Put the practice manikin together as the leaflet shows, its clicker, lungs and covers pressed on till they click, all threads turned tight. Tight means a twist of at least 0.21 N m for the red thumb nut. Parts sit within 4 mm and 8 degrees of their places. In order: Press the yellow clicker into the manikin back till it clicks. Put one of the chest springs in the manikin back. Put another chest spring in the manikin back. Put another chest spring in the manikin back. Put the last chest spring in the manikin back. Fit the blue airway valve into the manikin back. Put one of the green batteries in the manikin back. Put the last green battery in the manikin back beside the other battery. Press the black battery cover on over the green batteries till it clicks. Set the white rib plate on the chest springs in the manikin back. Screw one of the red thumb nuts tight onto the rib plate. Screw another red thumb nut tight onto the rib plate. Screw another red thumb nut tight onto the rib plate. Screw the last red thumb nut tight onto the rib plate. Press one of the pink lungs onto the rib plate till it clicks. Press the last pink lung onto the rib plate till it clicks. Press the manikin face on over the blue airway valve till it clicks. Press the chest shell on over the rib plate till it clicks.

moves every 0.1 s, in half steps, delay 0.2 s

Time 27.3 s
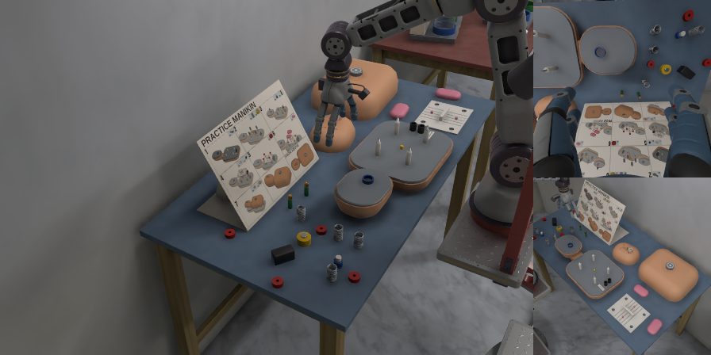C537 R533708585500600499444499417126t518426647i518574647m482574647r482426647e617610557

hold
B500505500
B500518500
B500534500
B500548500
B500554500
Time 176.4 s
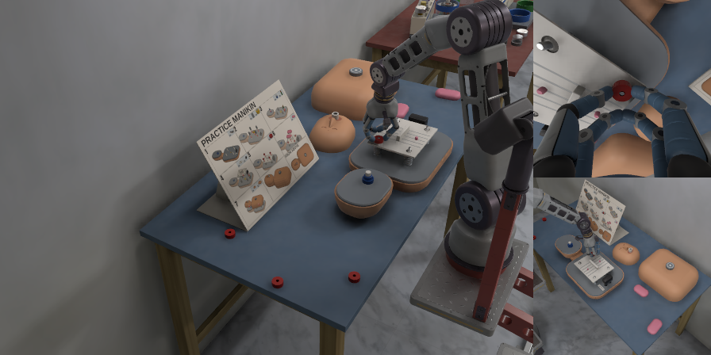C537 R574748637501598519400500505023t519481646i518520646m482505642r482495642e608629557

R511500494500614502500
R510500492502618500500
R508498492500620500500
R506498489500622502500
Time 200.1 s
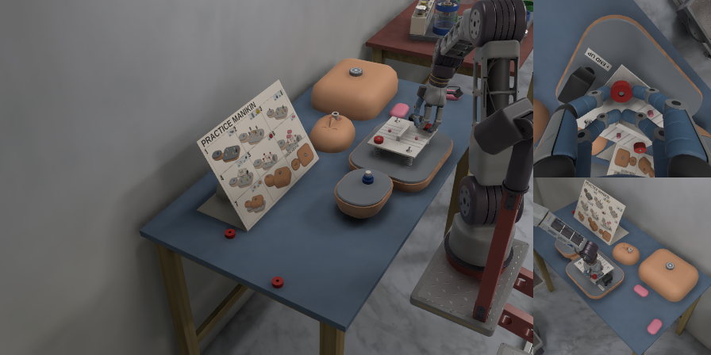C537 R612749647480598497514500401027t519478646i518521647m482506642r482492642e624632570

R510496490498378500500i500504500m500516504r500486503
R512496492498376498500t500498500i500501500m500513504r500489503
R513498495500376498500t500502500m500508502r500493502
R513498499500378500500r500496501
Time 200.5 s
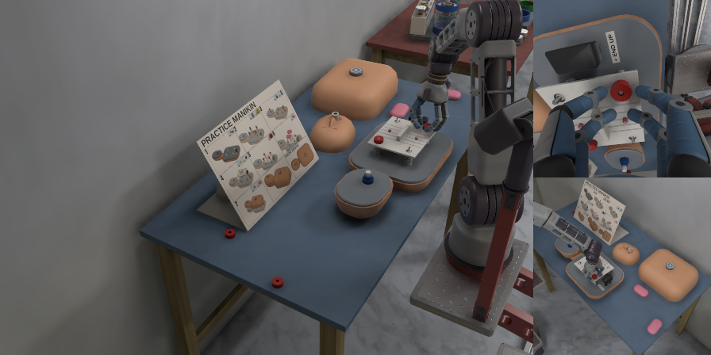C537 R613748644488598484578500438040t519472646i518527647m482518644r482481644e622634574

R514500501498378500500
R514500503498378500500m500502500
R513500507500378500500r500499500
R510498508500378500500
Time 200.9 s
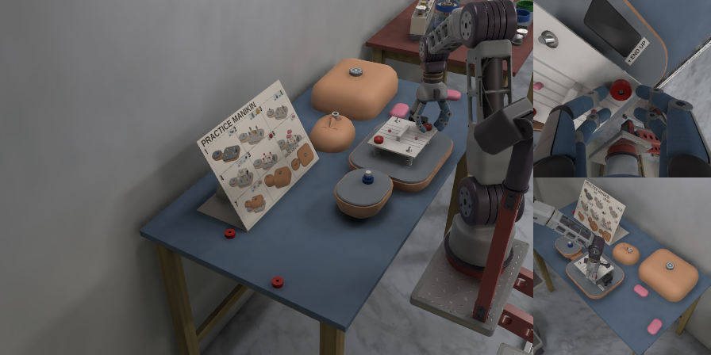C537 R616748644504598481598500519038t519473646i518527647m482525646r482475646e620635575

R508500510500378498500
R506500511500378498500
R501500515500378498500
R499500514498378498500
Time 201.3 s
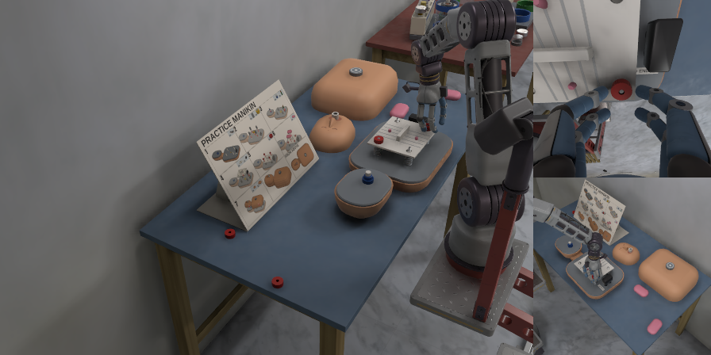C537 R619748645517598490549500587038t519473646i518527647m482527646r482474646e618634572

R497500514498378500500
R495498511498382500500
R494500509500386500500
R492500508500392498500
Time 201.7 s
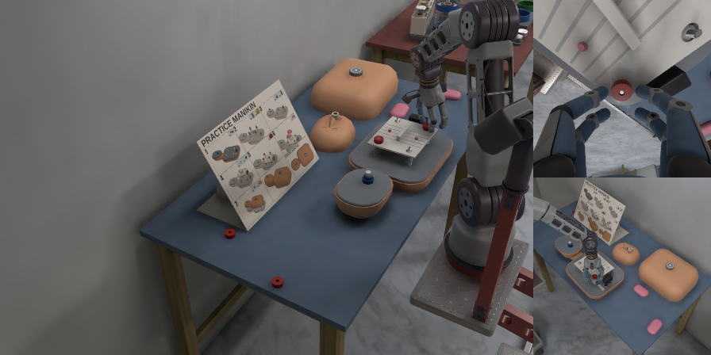C537 R619748649519598507466500594037t519473646i518527647m482527646r482474646e618631567

R490500506500396498500
R489500504498398500500
R489500502498400500500
R489500502500402500500
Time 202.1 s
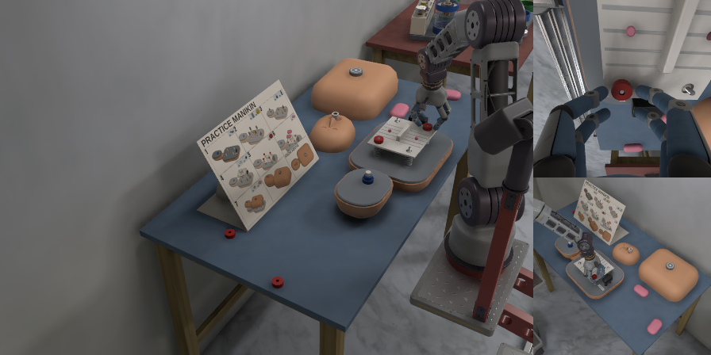C537 R617748651509598518410500544037t519473646i518527647m482527646r482474646e620630563

R490500500500402500500
R491500496500402500500
R489500494500400498500
R491500494500396498500
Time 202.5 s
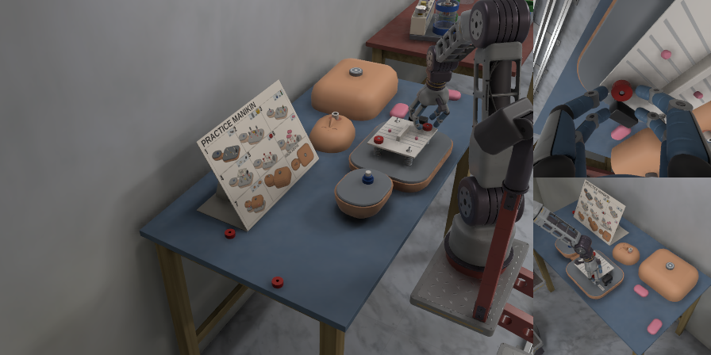C537 R615748651495598519403500477037t519473646i518527647m482527646r482474646e622629562

R492500492498398500500
R493502492498418500500
R497500495500444500500
R498500498500472500500
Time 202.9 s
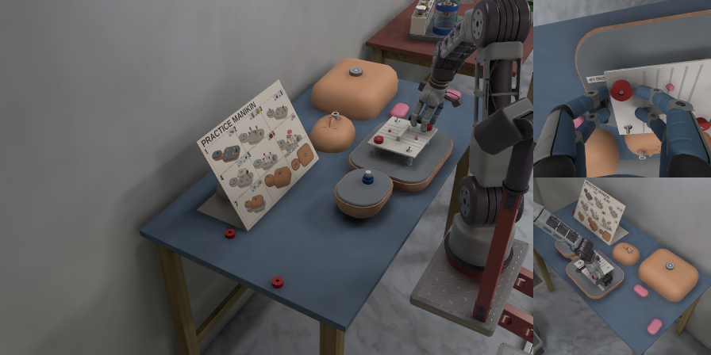C537 R612748650484598512441500419037t519473646i518527647m482527646r482474646e623630565

R500500498500490500500
hold
hold
R500500500500502500500t500501500i500498500m500499500r500501500
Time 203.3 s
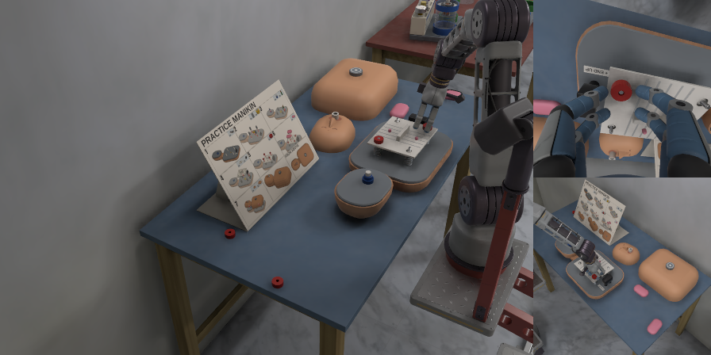C537 R612748649481598507464500407037t519473646i518527647m482527646r482474646e623631566

Rt500505500i500494500m500495500r500505500
R500500500500506500500t500508500i500491500m500492500r500508500
R500500502500510500500t500510500i500493500m500489500r500510500
R502500502500528500500t500499500i500495500m500496500r500504500
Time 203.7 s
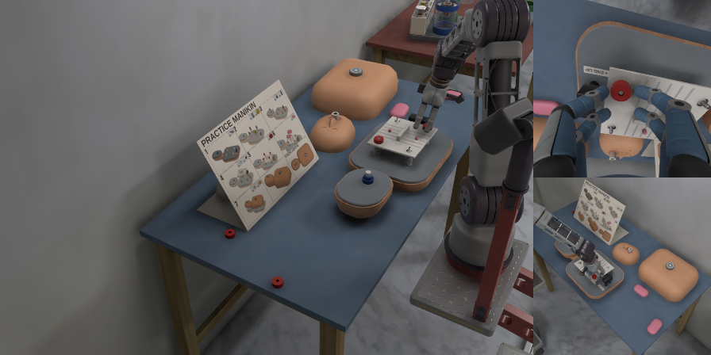C537 R612748649482598507463500407032t519476646i518524647m482524646r482476646e623631566

R503500505500548500500i500500499m500496501r500504501
R505500505500574500500t500506498i500492497m500496498r500505498
R507500508502592500500t500516495i500480492m500483493r500517493
R508500508502600500500t500524491i500470486m500473486r500527486
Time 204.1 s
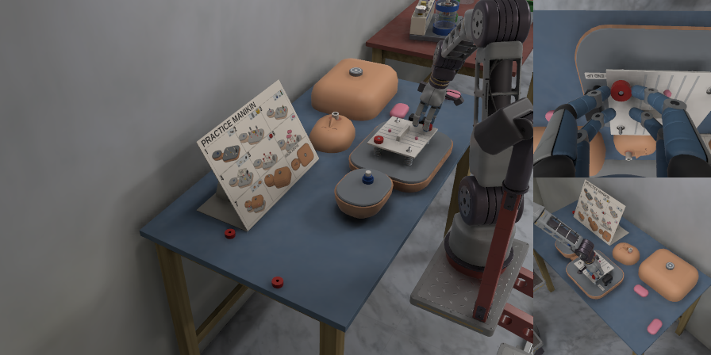C537 R612748650484598511441500419028t519477647i518520647m482518647r482483647e623630565

R509500506502600502500t500520492i500472488m500480490r500520490
R509500504500598502500t500518493i500474489m500489495r500511495
R509498504500596500500t500520491i500471486m500486493r500514493
R510500502500596500500t500523490i500468484m500483491r500517491
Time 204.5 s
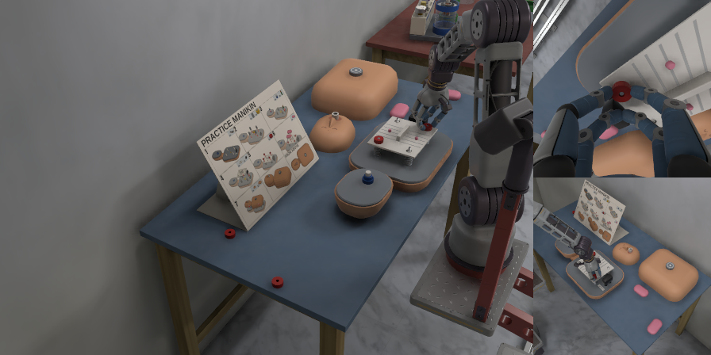C537 R615748651495598519403500475022t519481646i518519646m482506641r482495642e622629562

R512500501502598500500i500467484
R513498499502600500500
R511498496502602500500i500468484
R510500494502608500500
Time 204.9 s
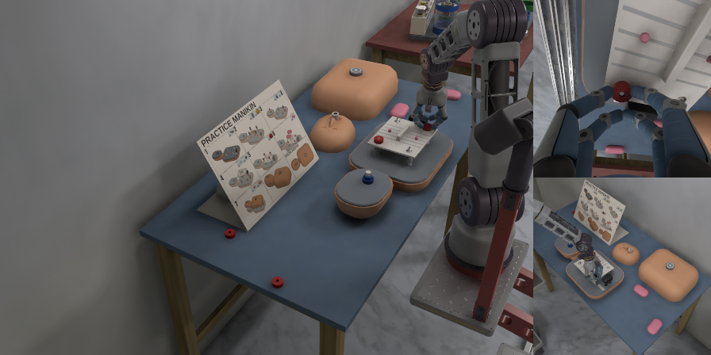C537 R617748651508598518409500541022t519481646i518519646m482505641r482495642e620630563

R510500492500614500500
R508500490500618502500
R507500487500620502500
R505500487500622500500
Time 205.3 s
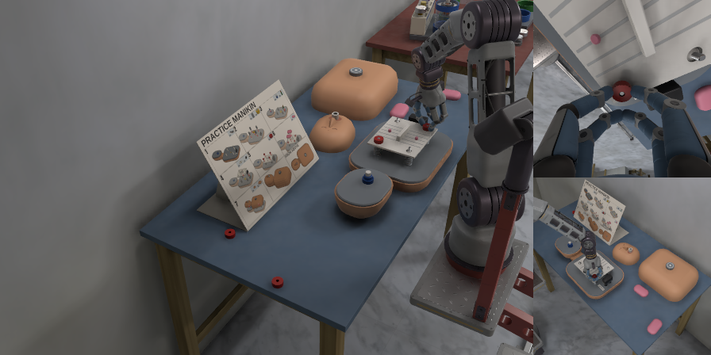C537 R619748649519598508462500593022t519481646i518519646m482505641r482495642e618631566

R503498486500622500500
R499500487500622500500
R497500487500622500500
R494500489500622502500
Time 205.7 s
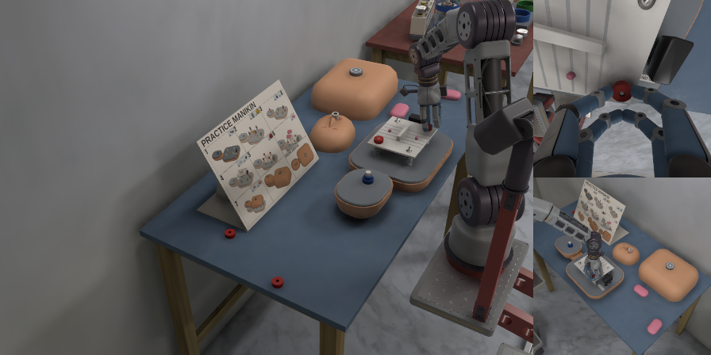C537 R619748646518598492544500590022t519481646i518519646m482505641r482495642e617633571

R492500490500622502500
R492500492500622502500
R489500494500622500500
R488500497500622500500
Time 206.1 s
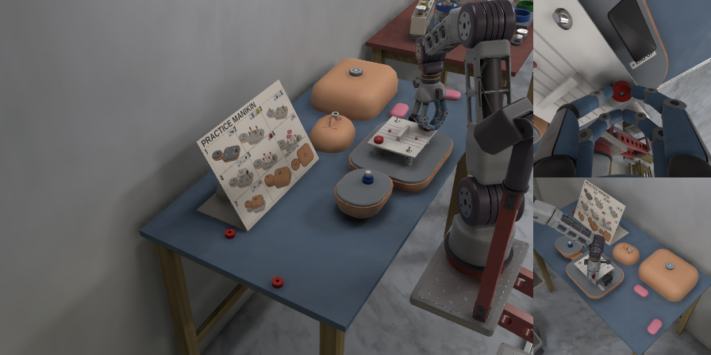C537 R616748644505598481596500526022t519481646i518519646m482505641r482495642e619635575

R488500499500622502500
R489500502500622502500
R491500504500622502500
R492500507500622502500
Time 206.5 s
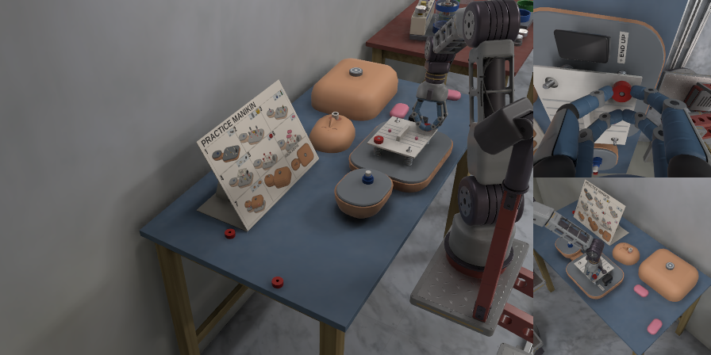C537 R614748645489598484584500445022t519481646i518519646m482505641r482495642e622635575

R494500507500612502500
R495500505500586502500
R495500503500556502500
R496500501500528500500
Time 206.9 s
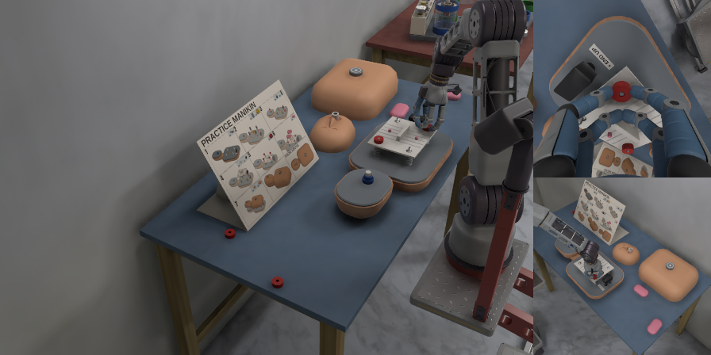C537 R612748647481598496519500402022t519481646i518519646m482505641r482495642e624633571

hold
hold
R497500497500498502500t499521491i501470486m500485492r500515492
R497500497500496502500t500510497i500486495m500493497r500507497
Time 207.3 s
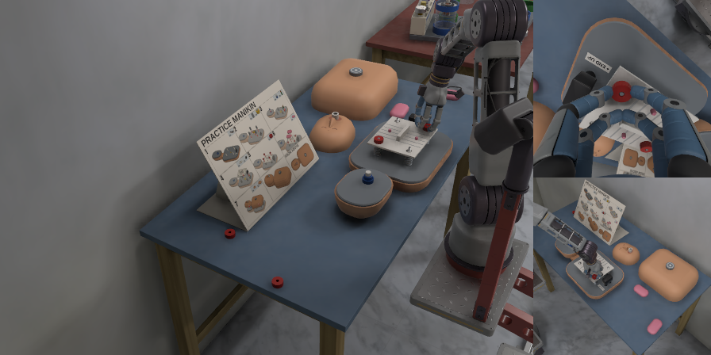C537 R612748648481598500501500400022t519481646i518519646m482505641r482495642e624632569

R497500495500484502500t500499500i500500501m500500501r500500501
R497500495500468500500i500501500m500501500r500499500
R500500492498432500500
R503500488498398500500t500501499i500501499m500500499r500500499
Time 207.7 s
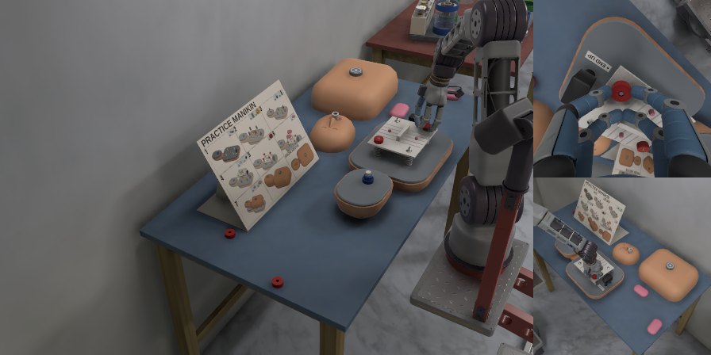C537 R612748647480598499508500400025t519479647i518520647m482507643r482494643e624632569

R507500487498380500500t500500499i500501499m500501499r500499499
R508500490498376500500t500496500i500506500m500507501r500493501
R510500492498376500500t499493500i500507500m500514503r500485503
R513500495498378500500t499494500i500505501m500515504r500484504
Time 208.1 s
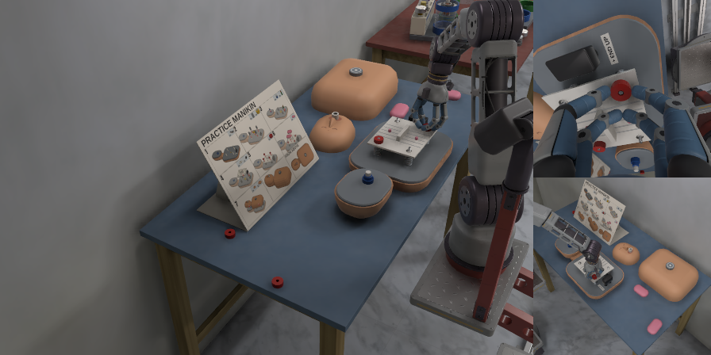C537 R613748645486598486570500429028t519477646i518521646m482508642r482493642e623634573

R513500497500378500500t499498500i500502500m500512503r500487503
R514500501500378500500t500502500m500507502
R514500503500378498500m500504501r500496501
R513500507500378498500
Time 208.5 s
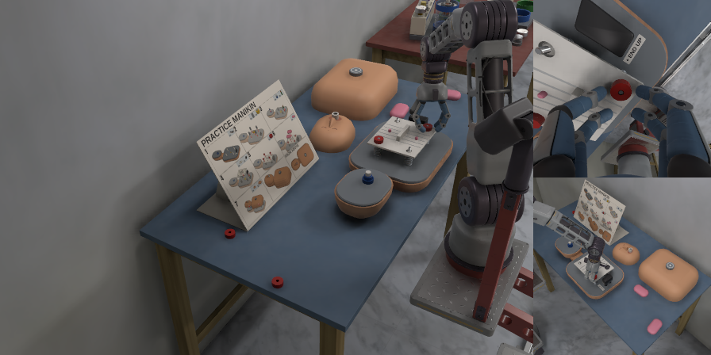C537 R616748643501598480600500507039t518471646i518527646m482523646r482477646e621635575

R510500508498376500500
R508500510498376500500m500501500
R506500511498378498500
R501498513500378498500
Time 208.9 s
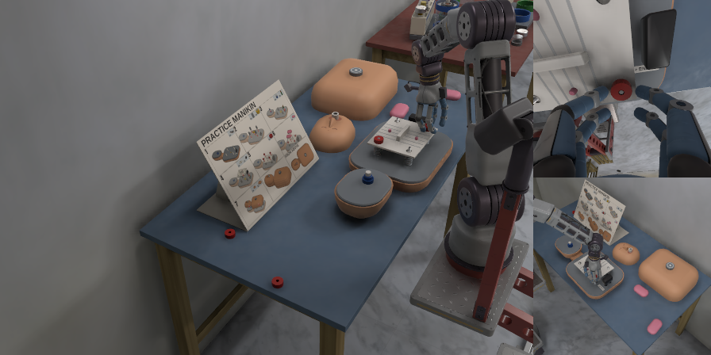C537 R619748645516598488559500581037t519474647i518527646m482525646r482474646e618634573

R499500514500378500500
R499500514500378500500
R495500513500382498500
R494498509498386498500
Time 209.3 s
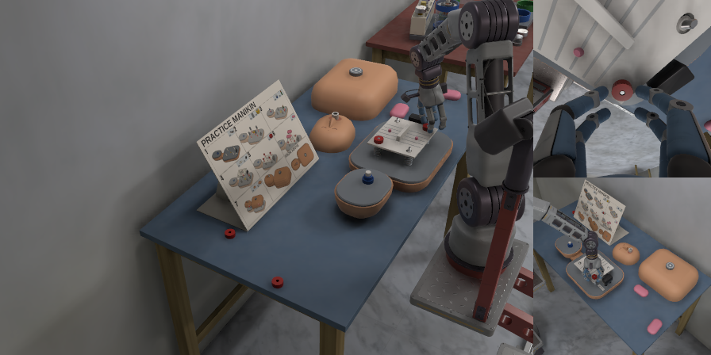C537 R619748648519598505478500597037t519474647i518527646m482526646r482474646e618632568

R490500508498390500500
R490500506500394500500
R489500504500398500500
R489500502500400498500
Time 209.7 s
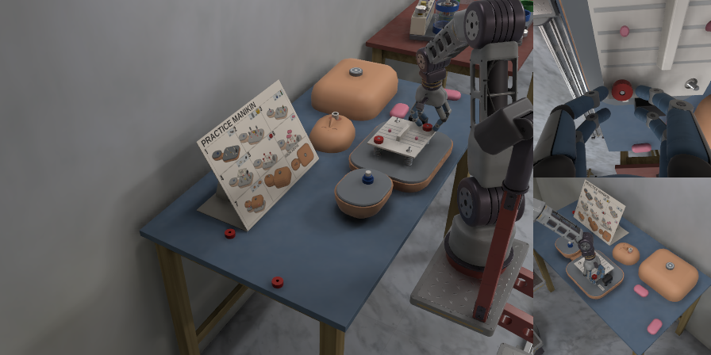C537 R618748651510598517415500552037t519474647i518527646m482526646r482474646e619630564

R489500502500400498500
R490500498498402500500
R490500498498402500500
R489502495498400500500
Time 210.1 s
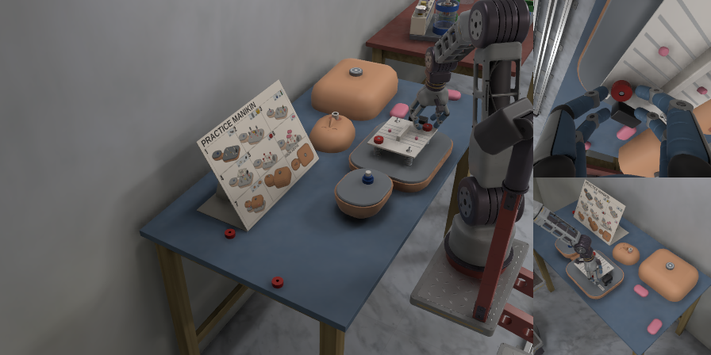C537 R615748651497598520401500485037t519474647i518527646m482526646r482474646e621629562

R491500494500396498500
R492500492500398500500
R493500492500418500500
R497500495500444500500
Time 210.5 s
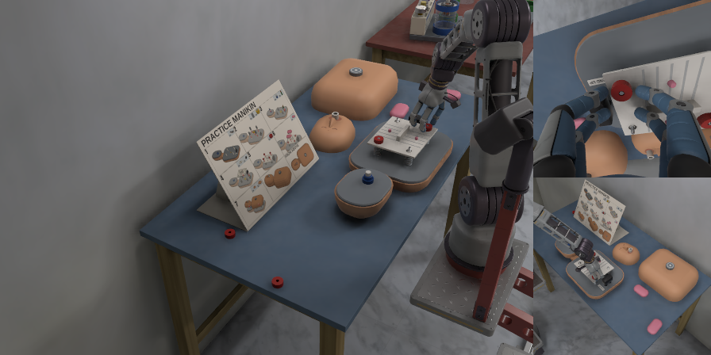C537 R613748650485598513434500425037t519474647i518527646m482526646r482474646e623630564

R499500496500472500500
hold
hold
hold
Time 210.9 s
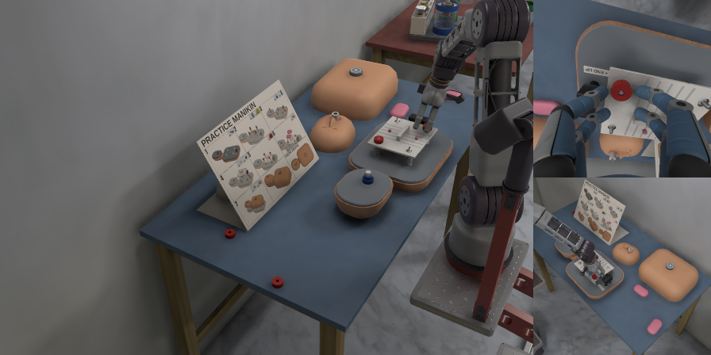C537 R612748649481598507463500407037t519474647i518527646m482526646r482474646e623631566

Rt500504500i500497500m500497500r500504500
R500500500500502500500t500507500i500494500m500493500r500507500
R500500500500504500500t500510500i500490500m500490500r500510500
R500500502500510500500t499500500i500490500m500495500r500505500
R502500502500528500500t500499499i500496500m500495500r500505500
R503500505500548500500t500507498i500495498m500495498r500505498
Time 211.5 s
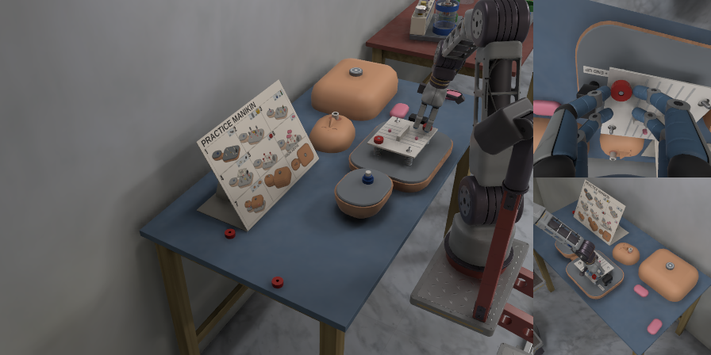C537 R612748649481598508462500407028t519478647i518522646m482521646r482480647e623631566

R505500507500574500500t500517494i500483493m500483493r500517493
R506500510500592500500t500524491i500473487m500475487r500526487
R508500508502600500500t500523491i500470486m500477488r500524488
R509500506502600500500t500523490i500469485m500483491
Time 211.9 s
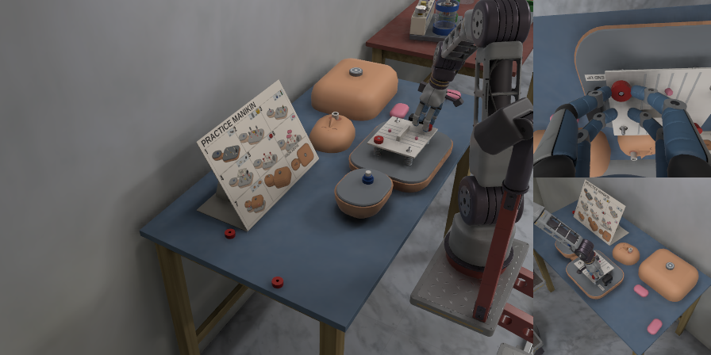C537 R613748650485598513435500424024t518479646i518520646m482513644r482488645e623630565

R509498504502598500500i500468484
R509500504502598500500
R510500502502598500500
R510498500500598502500
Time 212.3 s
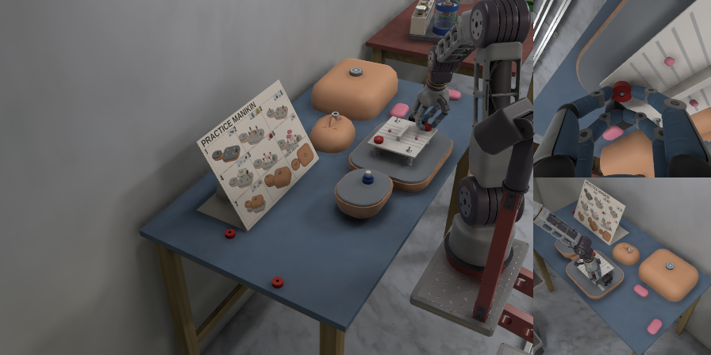C537 R615748651497598519402500483022t518481646i518519646m482506641r482495641e621629562

R511498498500598502500
R511500496502602500500
R511500494502608500500
R510498492500614500500
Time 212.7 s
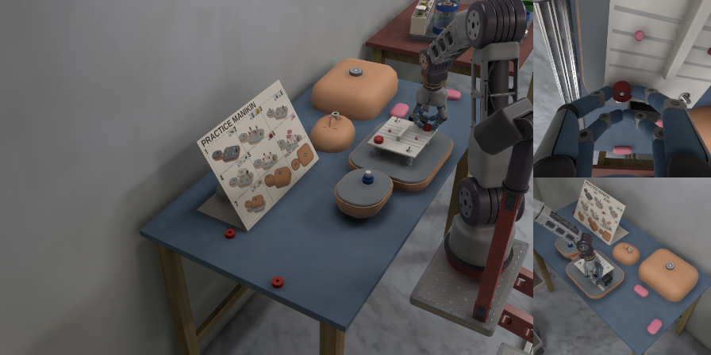C537 R617748650509598517413500549022t518481646i518519646m482506641r482495642e620630563

R508498490500618500500
R506500489500620500500
R505500487500620500500
R503498486500622500500
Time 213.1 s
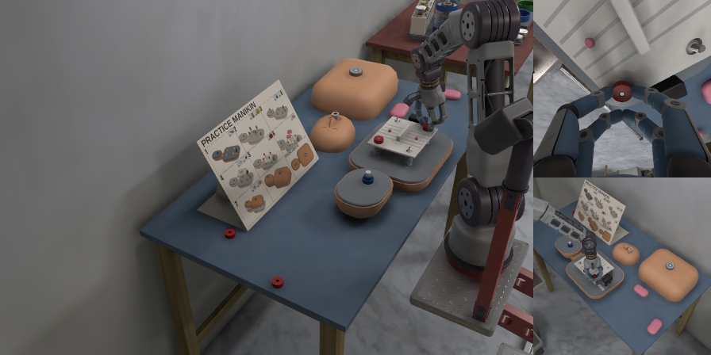C537 R619748648519598506472500596022t518481646i518520646m482506641r482495642e618632567

R499500487500622500500
R497500487500622502500
R494500489500620502500
R492500490500622500500
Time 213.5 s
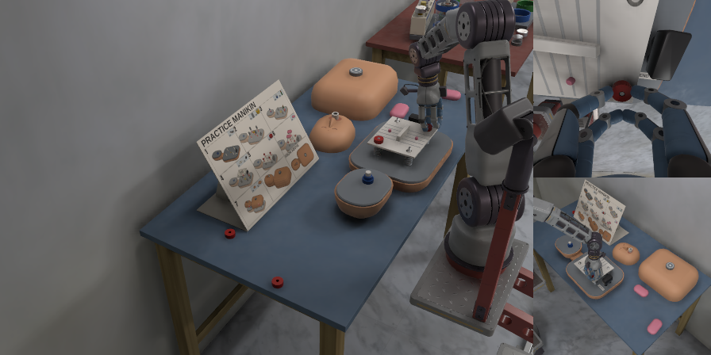C537 R618748646517598490554500584022t518481646i518519646m482506641r482495642e618634573

R492500492500622500500
R491500494500622500500
R490500498500622502500
R488500499500622502500
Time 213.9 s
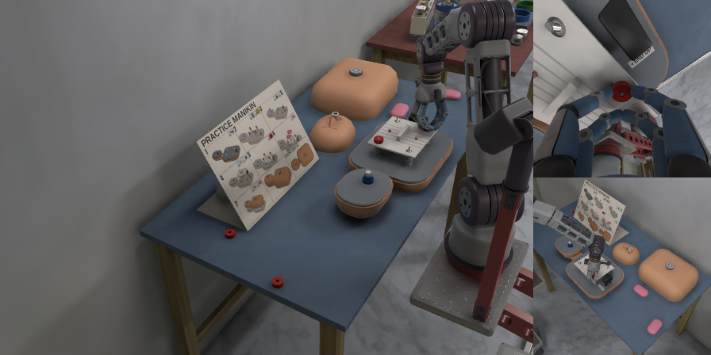C537 R616748644503598481599500516022t518481646i518519646m482506641r482495642e620635576

R489500502500620502500
R491500504500620500500
R492500507500622500500
R494500507500614502500
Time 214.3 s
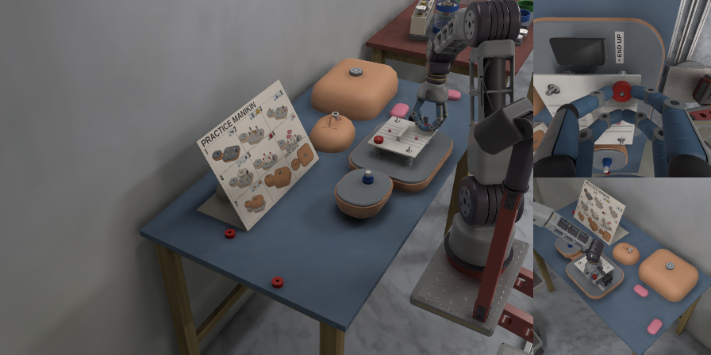C537 R613748645487598485577500437022t518481646i518519646m482506641r482495642e623634574

R495500505500586502500
R497500503500556502500
R498500502500528500500
hold
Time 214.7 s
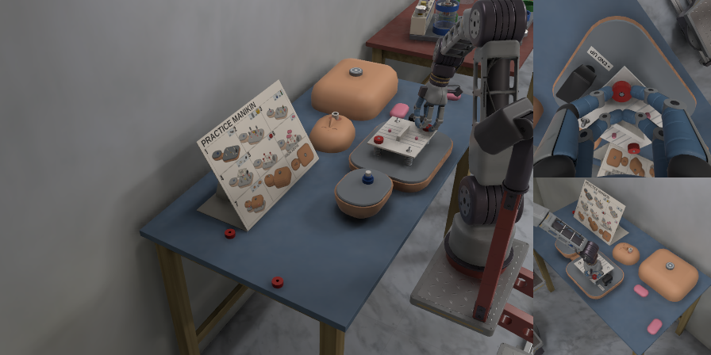C537 R612748647480598497513500401022t518481646i518519646m482506641r482495642e624632570

hold
R497500497t500520492i499471486m500485492r500515492
R497500497500494500500t500509497i500486495m500493497r500507497
R497500495500484500500t500500499i500500501m500500501r500500501
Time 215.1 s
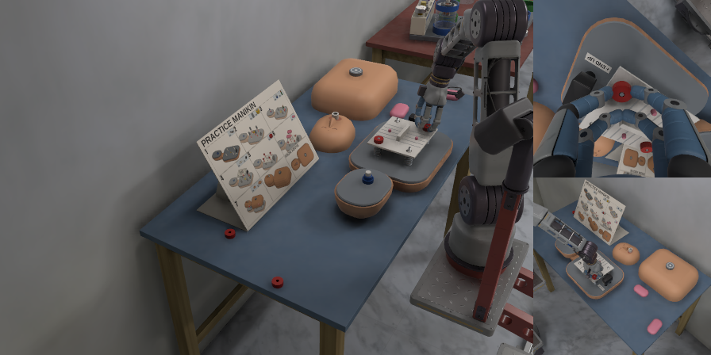C537 R612748648481598500501500400022t518481646i518519646m482506641r482495642e624632569

R497500495500468502500t500500499i500501500m500501500r500499500
R500500492498432500500t500500499i500501500
R503500488498400500500t500501500i500501500m500500499r500500499
R505500487498382500500t500499500i500502500m500501500r500499500
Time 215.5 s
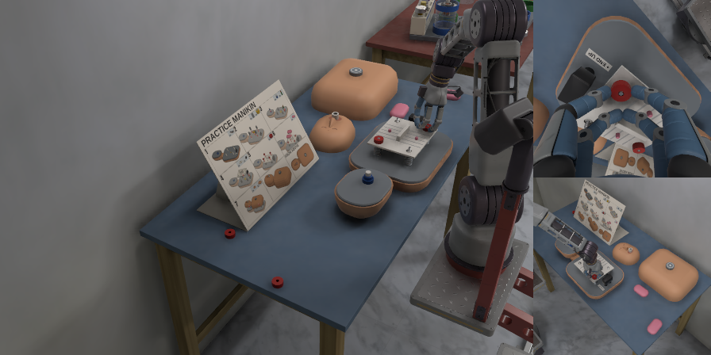C537 R612748647480598497516500401026t519478646i518521647m482507642r482493643e624632570

R508500490500380500500t499496500i500505500m500507501r500493501
R512500492500380500500t499494500i500507500m500514503r500485503
R513500495498380500500t500494500i500505500m500515503r500484503
R513500499498380498500t500498500i500502500m500512503r500487503
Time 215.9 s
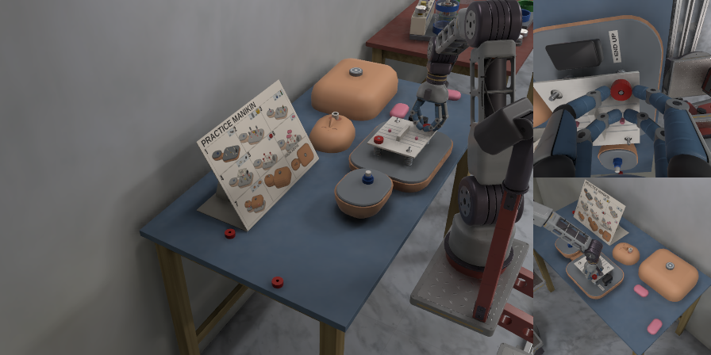C537 R613748644489598484583500444032t518475646i518523647m482511643r482490643e622634574

R512500501500380498500t500501500m500507502
R514500503500380500500m500504501r500496501
R513500505498380500500t500502500
R510498508498380498500
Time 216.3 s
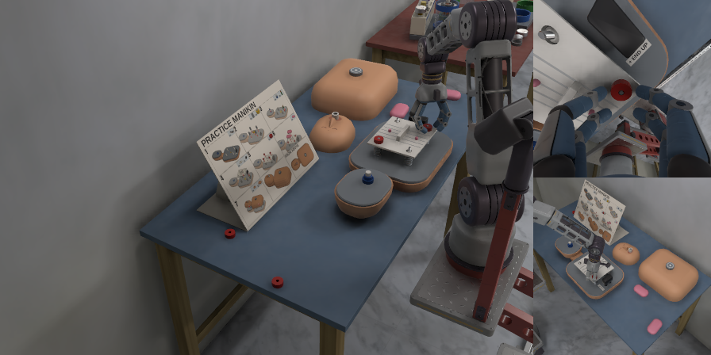C537 R616748644505598481597500524039t518472647i518527647m482524646r482475646e620635575

R508498510500380498500
R508500512500380500500
R503500513498380500500
R499500512498380498500
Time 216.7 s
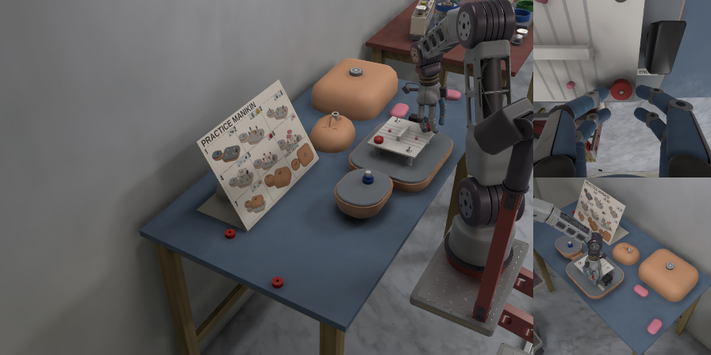C537 R619748646518598491546500589037t518474647i518527647m482526646r482474646e618634573

R497500512500382498500
R497500512500384500500
R495500511500388500500
R494500509500408500500
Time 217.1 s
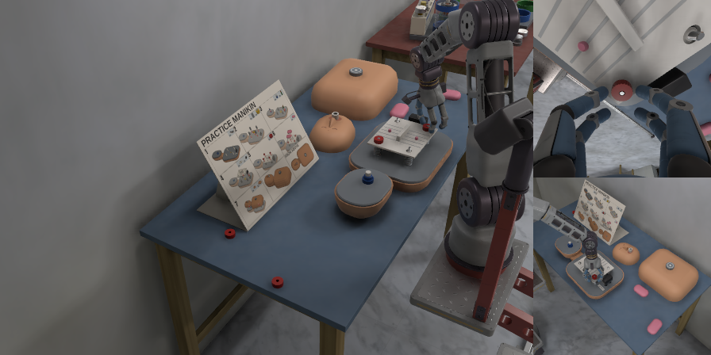C537 R619748649519598507465500594037t518474647i518527647m482526646r482474646e618632568

R495500505500436498500
R497500503500466498500
hold
hold
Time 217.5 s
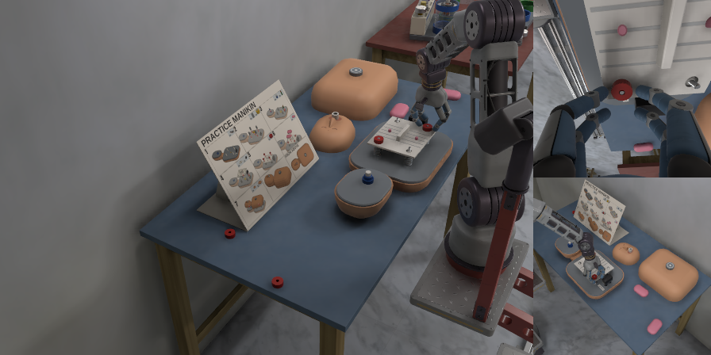C537 R618748651512598517420500560037t518474647i518527647m482526646r482474646e619630564

hold
R500500498498502502500t500503500i500497500m500498500r500503500
Rt500506500i500493500m500494500r500506500
R500500500500506500500t500509500i500490500m500491500r500509500
R500500500500512500500t500502500i500497500m500498500r500502500
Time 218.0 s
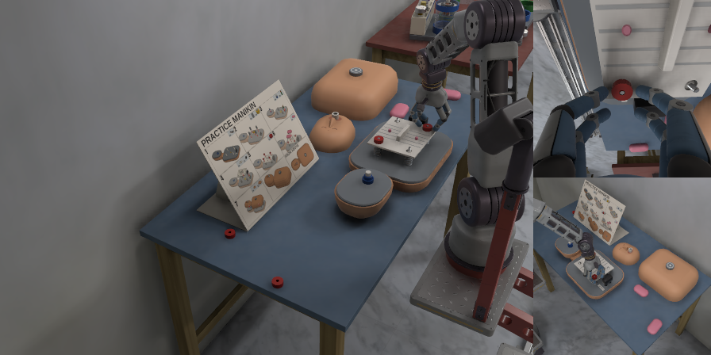C537 R618748651512598516418500558036t518474646i518527647m482526646r482475646e619630564

R502500498500528500500t500508497i500487495m500488496r500512496
R505500497500548500500t500517492i500476489m500479490r500522490
R506500493500574500500t500522490i500469485m500472486r500529486
R506500491502596500500m500480490r500520490
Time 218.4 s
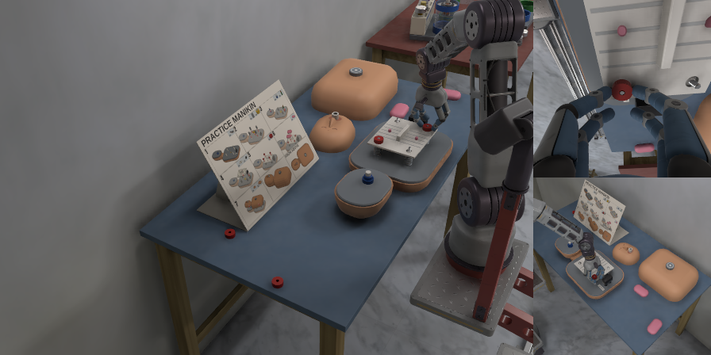C537 R618748650513598515424500566026t518479647i518521647m482519646r482482646e619630564

R505500489502608500500t500523491i500468485m500484493r500515493
R503498488500610500500
R501498488500610502500
R498500489502610500500r500516492
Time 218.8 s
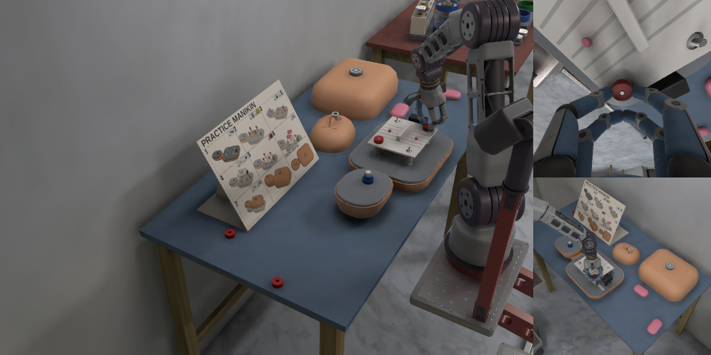C537 R619749648519598505476500597023t518481646i518520646m482506640r482495641e618632568

R496500489502610500500
R494500490502610500500
R493500492502610502500
R492500492500610502500
